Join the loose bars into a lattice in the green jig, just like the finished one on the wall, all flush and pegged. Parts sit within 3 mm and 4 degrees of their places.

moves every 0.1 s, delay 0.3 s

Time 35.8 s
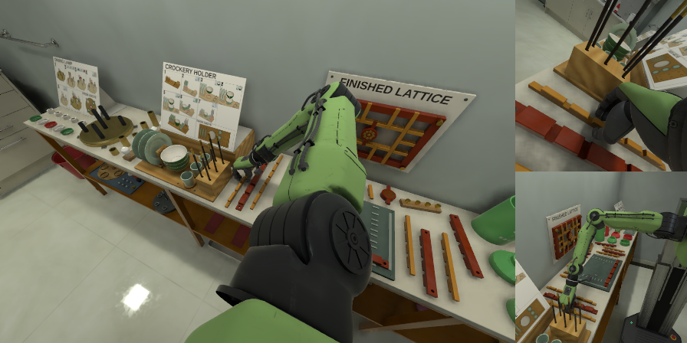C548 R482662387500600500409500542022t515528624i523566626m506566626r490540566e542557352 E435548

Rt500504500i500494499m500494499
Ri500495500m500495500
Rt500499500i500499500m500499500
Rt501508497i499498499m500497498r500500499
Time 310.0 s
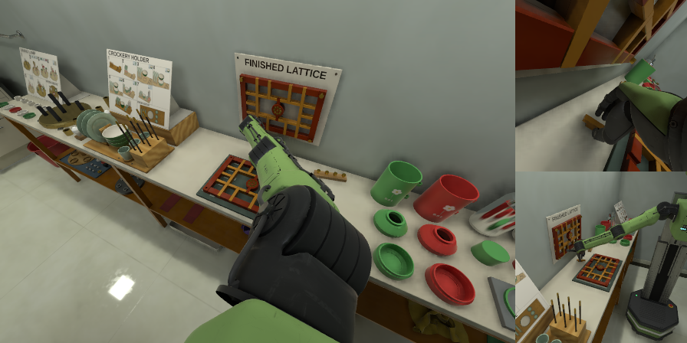C548 R522657414513599498599487492023t515528624i524566626m506566625r490540566e506591348 E435548

hold
hold
hold
Rt500505500i500494500m500496500
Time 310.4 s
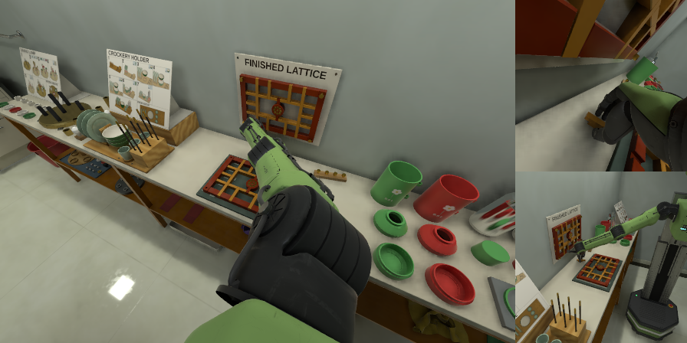C548 R522659414512599498599488492023t515528624i524566626m506566625r490540566e505591348 E435548

hold
Ri500494499m500495500
Rt500504500i500494499m500495500
Ri500495500m500495500
Rt500504500m500495500
Rt500502499i500500499m500499499
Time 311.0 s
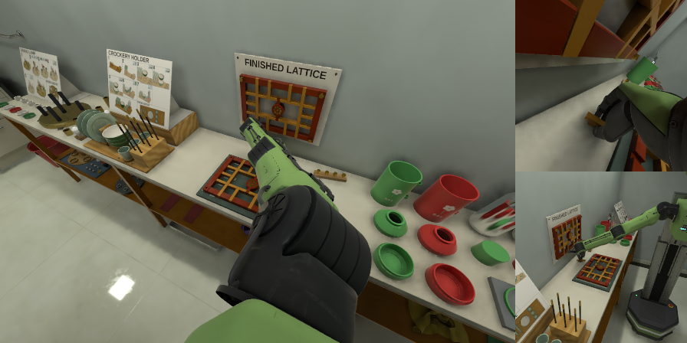C548 R522659414512599498599488492014t515532624i524560625m506562625r490540566e505591348 E435548

Rt501510497i499496498m500497498r500500498
Rt502517494i498493497m499493496r500500497
Rt502519493i498491497m499492496r500500497
Ri498490496m499491496r500500497
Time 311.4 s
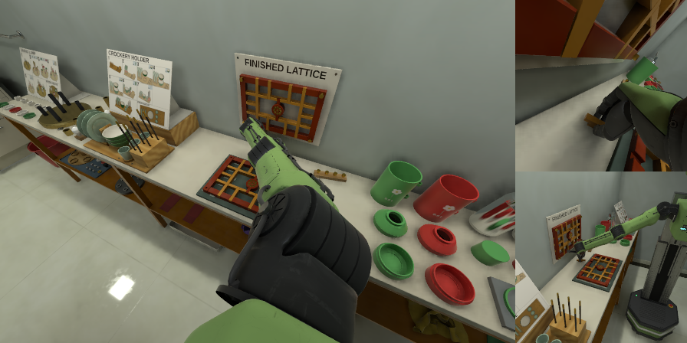C548 R522659414512599498599488492009t515533625i524557626m506558626r490540566e505591348 E435548

Rr500500497
Rr500500497
Rm500492497r500500497
hold
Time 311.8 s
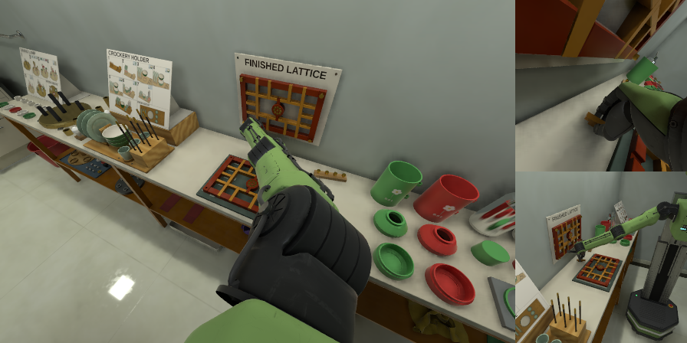C548 R522659414512599498599488492007t515536624i523557625m506558624r490540563e505591348 E435548

Rr500498501
hold
hold
Rr500499502
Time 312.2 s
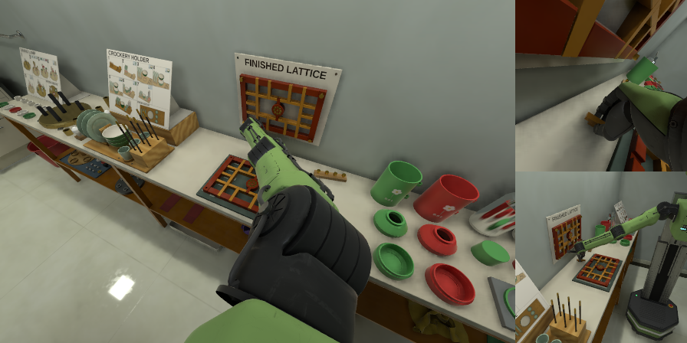C548 R522659414512599498599488492007t515535624i523557625m506558625r490540559e505591348 E435548

Rr500498502
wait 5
R499489500500500498500
R499478500500500496500
R500472500499500495500
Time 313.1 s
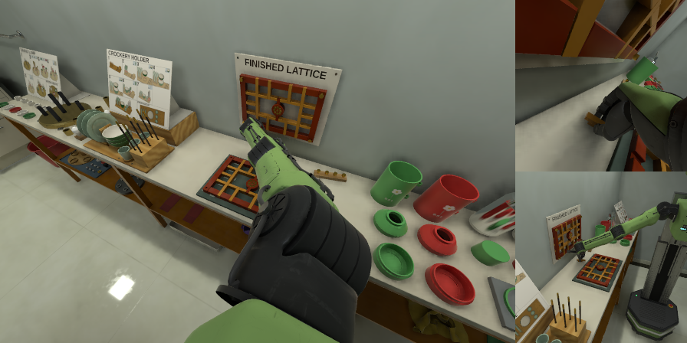C548 R522659414512599498599488492007t515535624i523557625m506558625r490536563e505591348 E435548

R499472500499499495500
R492484502500493497500
R485498505501486499500
R477507506502479499500
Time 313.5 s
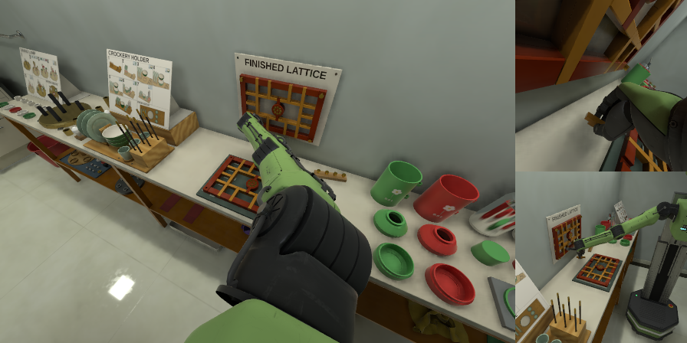C548 R522650415518598498598482493007t515535624i523557625m506558625r490536563e508591348 E435548

R473509507503473499500
R473510506503471499500
R475509505503471499500
R478508505504471499500
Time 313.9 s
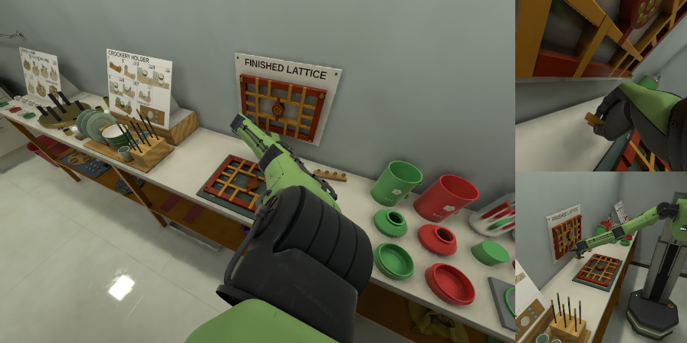C548 R515649417520598504597480515007t515535624i523557625m506558625r490536563e513595345 E435548

R481506505505470498500
R483504504505470498500
R483502502505471498500
R483500502505472499500
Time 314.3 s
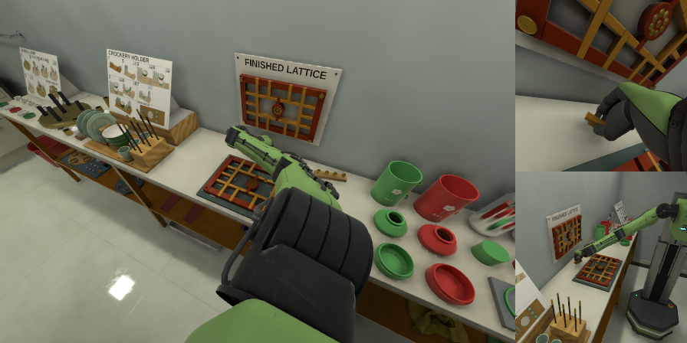C548 R505653420517597518581476553007t515535624i523557625m506558625r490536563e522602341 E435548

R483499501505471499500
R483497500505470498500
R483496498504471498500
R482495497503471498500
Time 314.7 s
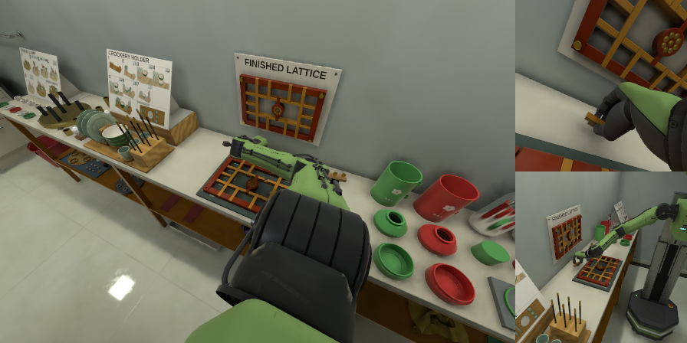C548 R498653421510595531551469580007t515535624i523557625m506558625r490536563e534601338 E435548

R481494496502470498500
R481493496501470498500
R481494494500471498500
R482495492499471497500
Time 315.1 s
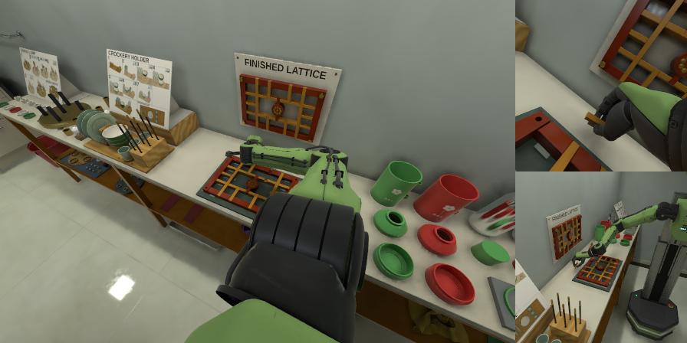C548 R490651421498592538512462592007t515535624i523557625m506558625r490536563e545593339 E435548

R483495491497471496500
R486496489496471494500
R487497487495471493500
R489498485494472493500
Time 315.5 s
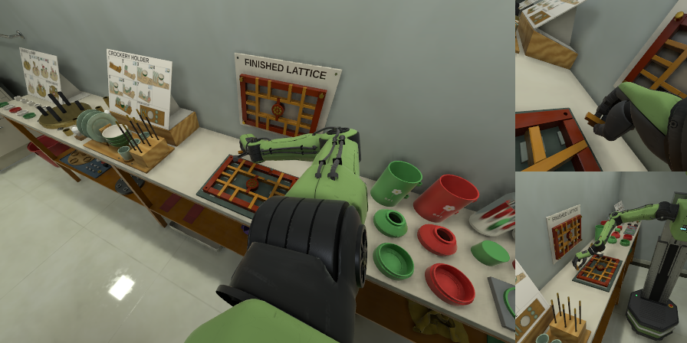C548 R482649418487593534471463588007t515535624i523557625m506558625r490536563e550580343 E435548

R491499484493472492500
R493500481492473491500
R494500480492474491500
R497500483493480493500
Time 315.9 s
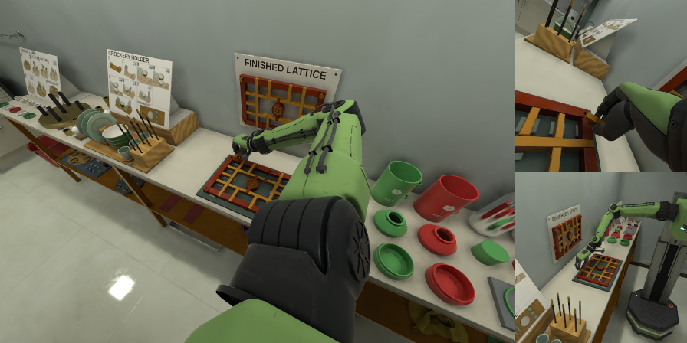C548 R477648411484596521434474571007t515535624i523557625m506558625r490536563e547565349 E435548

R499500487494486495500
R500500493
R500499498499498499500
hold
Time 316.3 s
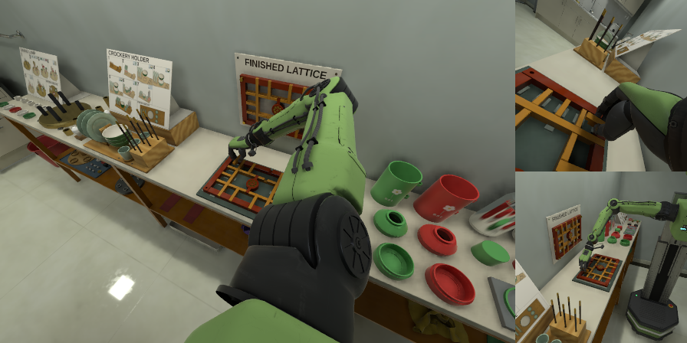C548 R475648404491599507412489546007t515535624i523557625m506558625r490536563e540554353 E435548

hold
R500500499 B499500500
B491500500
B477500500
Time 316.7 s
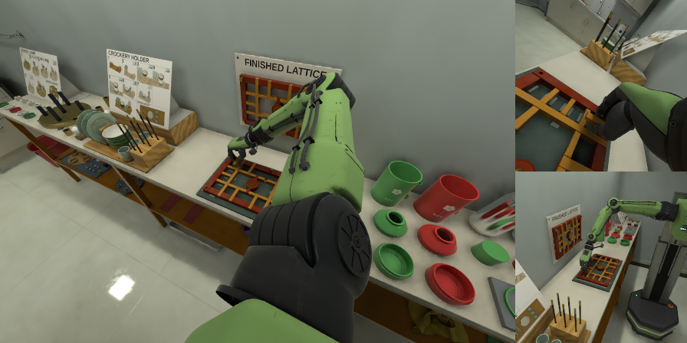C548 R475648403492600505410491543007t515535624i523557625m506558625r490536563e538553353 E435548

B462500500
B450500500
B444500500
B444500500
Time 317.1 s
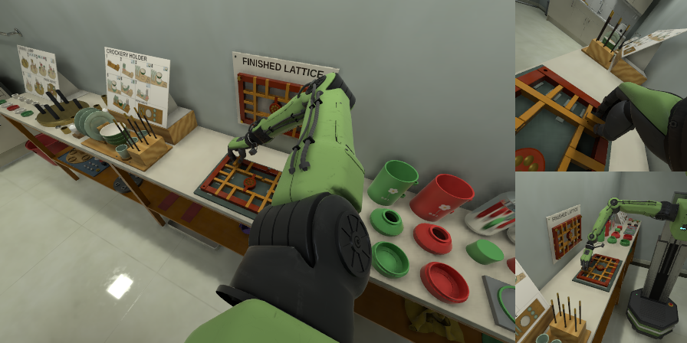C549 R476649402493600505410492543007t515535624i523557625m506558625r490536563e537552353 E435548

B450500500
B461500501
B475500501
hold
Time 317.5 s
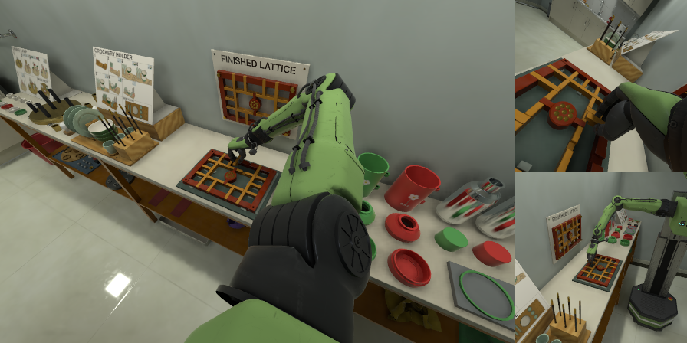C548 R475648402492600505410491543007t515535624i523557625m506558625r490536563e535553355 E435548

hold
hold
hold
hold
